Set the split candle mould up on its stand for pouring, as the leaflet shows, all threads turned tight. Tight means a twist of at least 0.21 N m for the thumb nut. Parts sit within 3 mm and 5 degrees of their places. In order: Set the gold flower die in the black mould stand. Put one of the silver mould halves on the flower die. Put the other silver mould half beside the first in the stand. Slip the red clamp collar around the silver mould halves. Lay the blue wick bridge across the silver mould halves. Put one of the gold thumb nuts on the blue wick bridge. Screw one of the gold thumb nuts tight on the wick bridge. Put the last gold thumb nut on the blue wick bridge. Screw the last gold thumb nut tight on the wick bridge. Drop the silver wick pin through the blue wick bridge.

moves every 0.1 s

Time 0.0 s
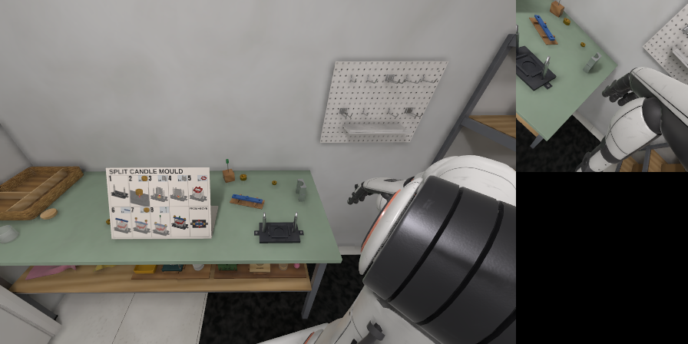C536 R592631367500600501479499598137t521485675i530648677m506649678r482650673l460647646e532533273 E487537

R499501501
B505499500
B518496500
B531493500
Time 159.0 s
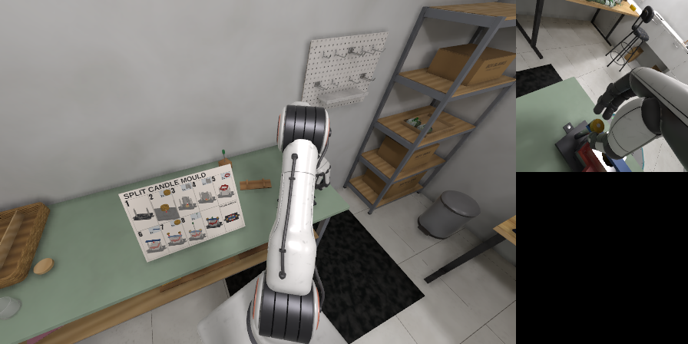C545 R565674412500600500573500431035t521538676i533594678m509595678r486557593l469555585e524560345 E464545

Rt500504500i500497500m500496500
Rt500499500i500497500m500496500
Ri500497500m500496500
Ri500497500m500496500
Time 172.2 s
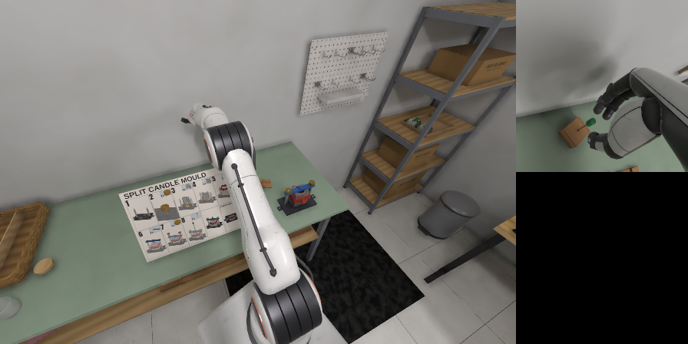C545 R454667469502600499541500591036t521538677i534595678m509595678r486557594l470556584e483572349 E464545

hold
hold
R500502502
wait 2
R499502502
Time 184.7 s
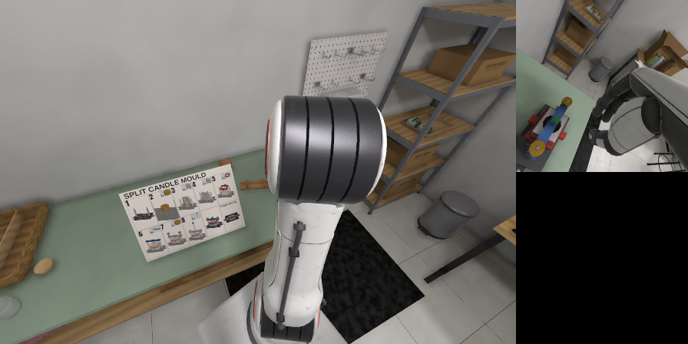C545 R556652391507600501593493536024t521544677i534589678m509589678r486557593l470555585e515531293 E464545

done
